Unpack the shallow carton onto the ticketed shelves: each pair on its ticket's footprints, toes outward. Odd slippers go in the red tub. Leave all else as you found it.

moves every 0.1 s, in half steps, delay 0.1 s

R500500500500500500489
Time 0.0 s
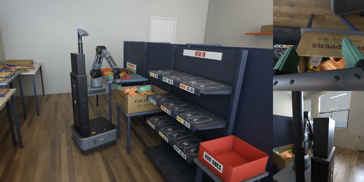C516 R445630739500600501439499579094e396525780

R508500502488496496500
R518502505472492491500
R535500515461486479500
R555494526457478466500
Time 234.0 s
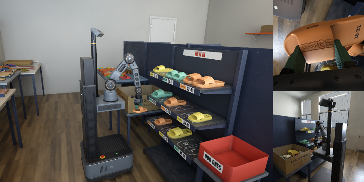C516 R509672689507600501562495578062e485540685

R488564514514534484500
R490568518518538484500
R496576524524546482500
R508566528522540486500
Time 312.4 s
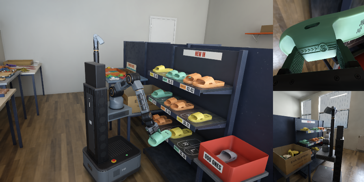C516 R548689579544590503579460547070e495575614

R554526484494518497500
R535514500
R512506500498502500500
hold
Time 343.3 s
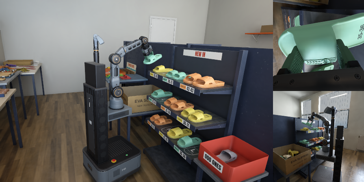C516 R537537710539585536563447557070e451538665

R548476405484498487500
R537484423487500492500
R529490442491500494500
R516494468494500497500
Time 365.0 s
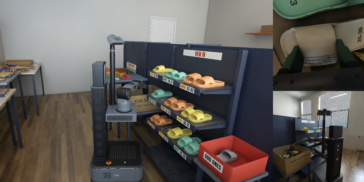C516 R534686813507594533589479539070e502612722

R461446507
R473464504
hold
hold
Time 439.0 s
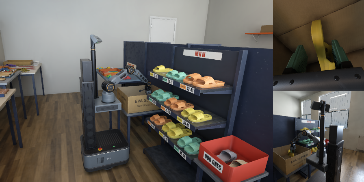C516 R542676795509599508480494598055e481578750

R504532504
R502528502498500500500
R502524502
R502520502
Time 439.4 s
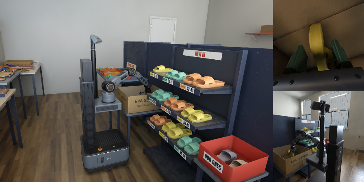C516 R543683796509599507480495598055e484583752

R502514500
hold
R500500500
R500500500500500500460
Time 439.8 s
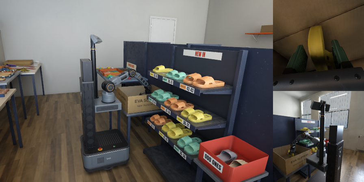C516 R543686796509599507480495598055e484585752

R500500500500500500460
R500500500500500500460
hold
R500498500500500500460
R500498500500500500460
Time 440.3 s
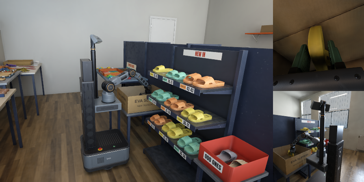C516 R543686796509599507480495598035e484585752

hold
hold
R500498500
R498478500
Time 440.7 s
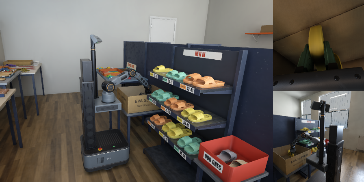C516 R543686796509599507480495598023e484585752

R496454500
R494436502
R494436502
R498456500
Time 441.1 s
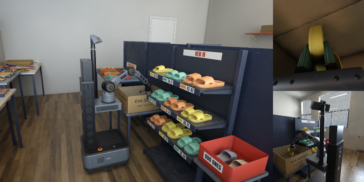C516 R542676796509599507480495598023e482580751

hold
R500500500
hold
R500494500
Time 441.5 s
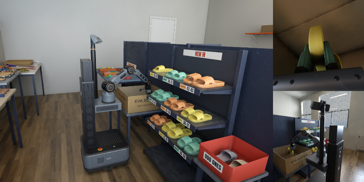C516 R542673796509599507480495598023e481577750

R498470500
R494440500502500498500
R492416502
R492408502
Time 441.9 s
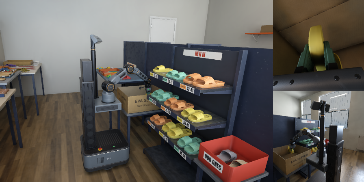C516 R541664796510599508480494598023e479573749

R492402500
R492398500500498500500
R488396500498486498500
R484400498498468498500
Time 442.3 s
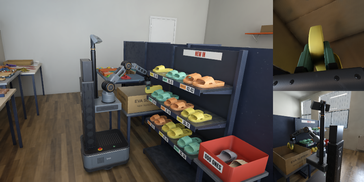C516 R539643796510599508478494597023e473564745

R482420495496446498500
R482446493494428498500
R486466494494420498500
R492476496494418498500
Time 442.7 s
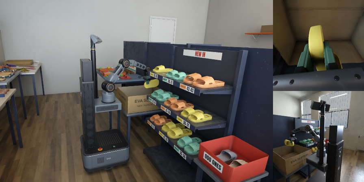C516 R535627796507599509438498578023e467557741

R500482498494418500500
R504486498494418500500
R508490496494418502500
R510494496494418502500
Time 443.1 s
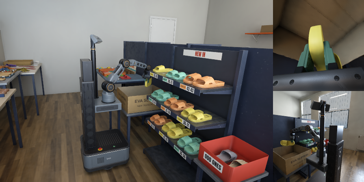C516 R535624795502600508404500528023e468558741

R510498496496418502500
R508502496496418502500
R508512496496418502500
R508530498494418502500
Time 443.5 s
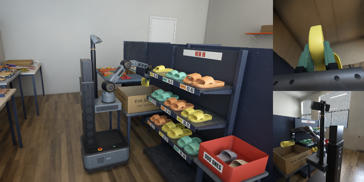C516 R537624794496600503406497467023e471561742

R508566498496426504500
R508600502496438504500
R506624502498458502500
R502630502500476500500
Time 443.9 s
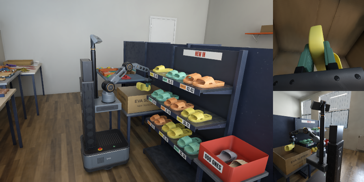C516 R539640794493600497434493425023e476567746

R498626500500490500500
R498614498500496500500
R498590498
R498566498
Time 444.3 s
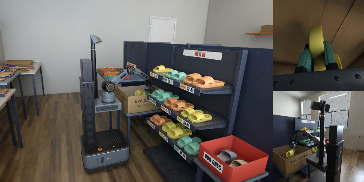C516 R538666794494600496440493420023e481577750

R498536498
hold
R500498500
hold
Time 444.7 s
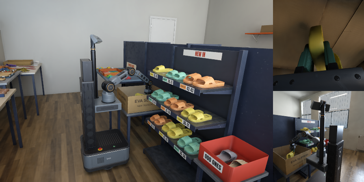C516 R538673793494600497440494420023e483581751

R500502500500500502500
R502520498502500504500
R504538496502500504500
R504542496502500504500
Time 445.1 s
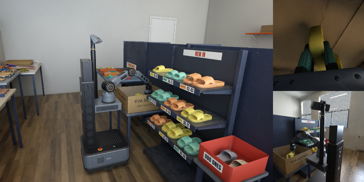C516 R538676793492600497440493420023e483582751

R502534496
R500524498
R500516500500500500528
R500508500
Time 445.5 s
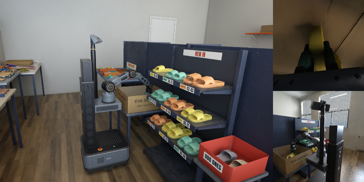C516 R539683793491600498440493420023e486587752

hold
hold
hold
hold
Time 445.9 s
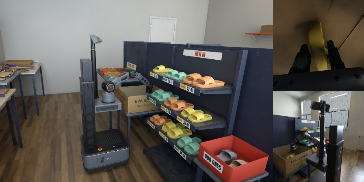C516 R539684793491600498440493420043e486588752

hold
hold
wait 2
R502470500
R506436500500502500500
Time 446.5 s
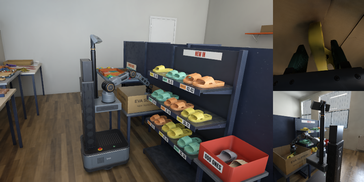C516 R539683792491600498440493420051e486588752

R508408502
R506396504
R502388502
R500388500
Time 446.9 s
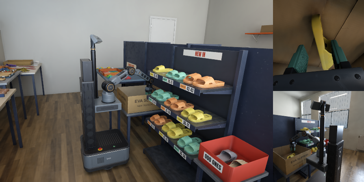C516 R540663793491600498439493421051e483579750

R498406498
R498430498
R498464498
R500488498
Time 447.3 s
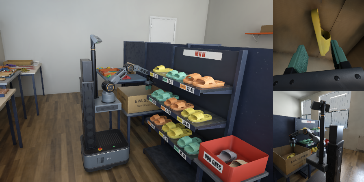C516 R540645793491600498439493421051e479571747

hold
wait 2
R500494500e500492500
R500480500e500478500
R500464500e500464500
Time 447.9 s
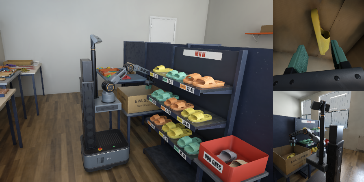C516 R540644793491600498439493421051e478570746

R500452500e500456500
R500444500e498452498
R500446500e498454498
R500454500e500458500
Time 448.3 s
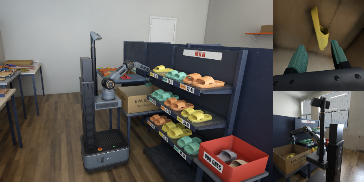C516 R540634793491600498439493421051e478561746

R500460500e500460500
R500462500e500460500
R500462500e500460500
R500462500e500460500
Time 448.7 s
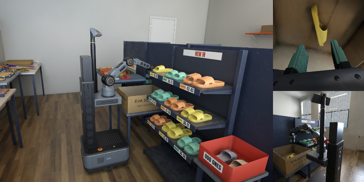C516 R540624793491600498439493421051e478552746

R500462500e500460500
R500462500e500460500
R500470500e502462500
R500484500e502474502
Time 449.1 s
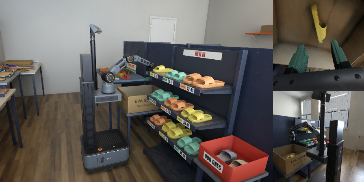C516 R540616793491600498439493421051e478543746

Re500490500
hold
hold
hold
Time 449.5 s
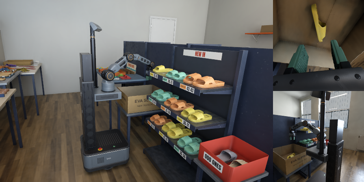C516 R540614793491600498439493421051e478540747

R500500502502502498539
R496510508504516492500
R490522514508530486500
R485532518513546482500
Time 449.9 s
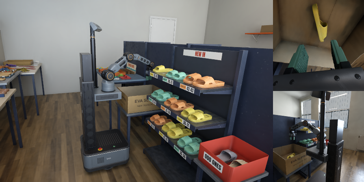C516 R540615793493600500435495424051e478539746

R479540521519556477500
R473542521525562475500
R467542517529566477500
R462542511535566481500
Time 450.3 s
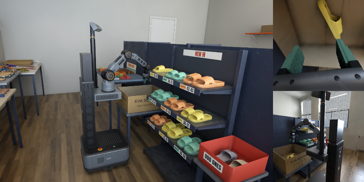C516 R535623797512599512412516455075e472533746

R458540505542564485500
R454536499544556489500
R454532495544548493500
R456530493542542499500
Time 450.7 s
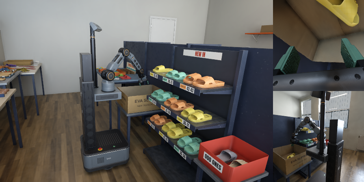C516 R526632798533590528406532506090e465527744

R456528493540536505500
R454526493540530507500
R448540492544530509500
R442560488548534513500
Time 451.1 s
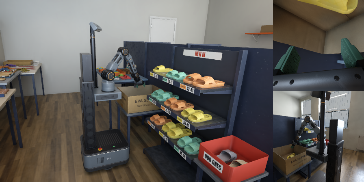C516 R516638797542580544412524541090e463526745

R448582488544528515500
R462600489532520511500
R478608491520512507500
R486604490510506504500
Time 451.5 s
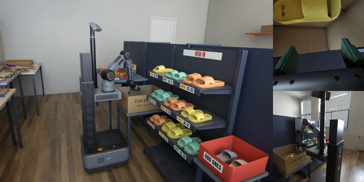C516 R505655794546568557422500563090e471538754

R494586496504502502500
R504562508502502500500
R508536514
R506514508
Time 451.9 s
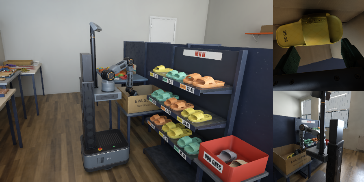C516 R504674794547566559424495565090e478556761

hold
hold
R500500500
R504506504
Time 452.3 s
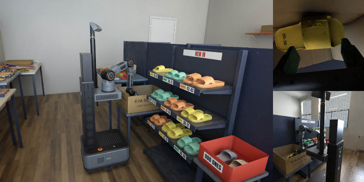C516 R505676795547566559424496565090e478558762

R514518514498500500500
R521524519
R519526519498498500500
R517522517
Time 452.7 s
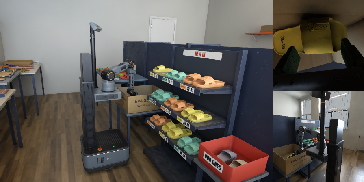C516 R508679798547566558424496565090e479562763

R514520516
R512516516
R510516512
R508510508
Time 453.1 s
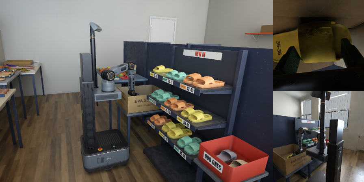C516 R511684801546566558424496565090e480566764

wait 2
R500500500500500500460
R500500500500500500460
R500500500500500500460
hold
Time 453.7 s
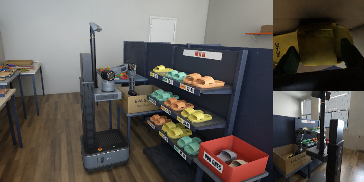C516 R512685802546567558424496565090e480568764

hold
R500500500500500500460
R500500500500500500460
R500500500500500500490
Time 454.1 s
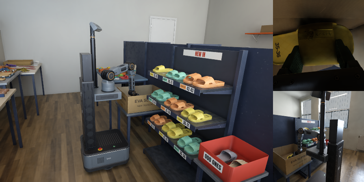C516 R512685802546567558424496565069e480568764

R500496500500500500490
R500476500500500500490
R502454502
R502438502
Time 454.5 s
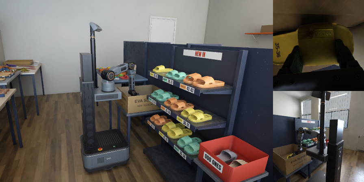C516 R512681802546567558424496565069e480566764

R502434502
R500456500
R500486500
hold
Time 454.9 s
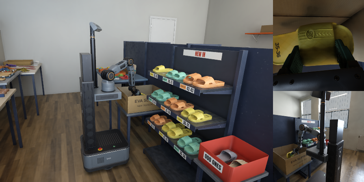C516 R512671802546567558424496565069e477555761

hold
hold
hold
R502472500500502498500
R502440500
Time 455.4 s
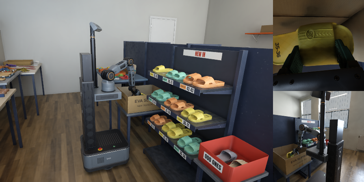C516 R512671802546567558424496565069e477555761

R506412504
R510396508502504500500
R512382506506508502500
R512372502510514502500
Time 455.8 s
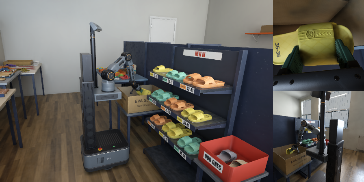C516 R514651803548566558426496567069e471541755

R516370498518522503500
R520370495526530505500
R526374491536540507500
R530378485544548509500
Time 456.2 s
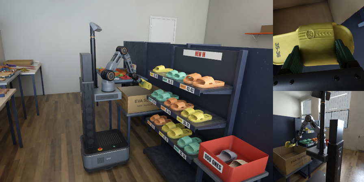C516 R517623802557559557440482578069e459523743

R533386481550550508500
R537392477554552508500
R541398473558552506500
R541400471562550504500
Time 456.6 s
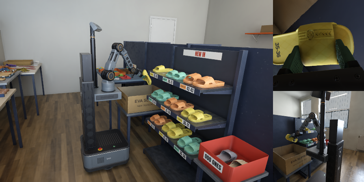C516 R525599798575542551474447581069e449515733

R543402465562548502500
R545402461564546502500
R545404457564544498500
R547404453564544496500
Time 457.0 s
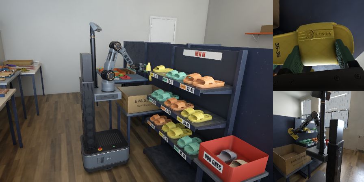C516 R534578790590523537500414551069e444512727

R548406446564544494500
R548410442564542492500
R548414438564542492500
R548416432564542490500
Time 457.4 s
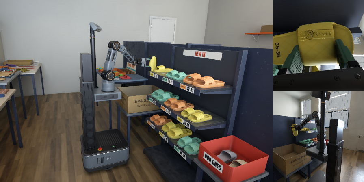C516 R545558778599506512506400504069e442510724

R546420425562542490500
R544426419560542490500
R541432413560544490500
R539440409560544492500
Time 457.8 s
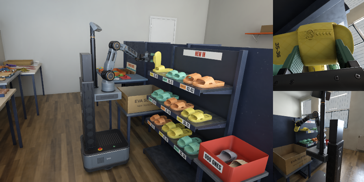C516 R555541762598501481493409459069e443510723

R537446405560544494500
R535452401560542496500
R531460399558542496500
R525464395558544496500
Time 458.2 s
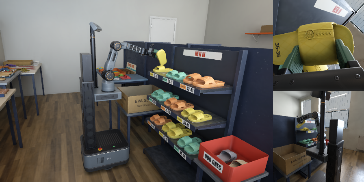C516 R562530741587513453471436429069e446511722

R521474393558544498500
R519484393558544498500
R513496398558546498500
R509512402556550500500
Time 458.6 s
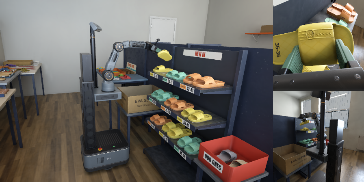C516 R567526718568537437444471422069e453513720

R505530412556552504500
R506548422556552506500
R504564440552550506500
R505572458544544507500
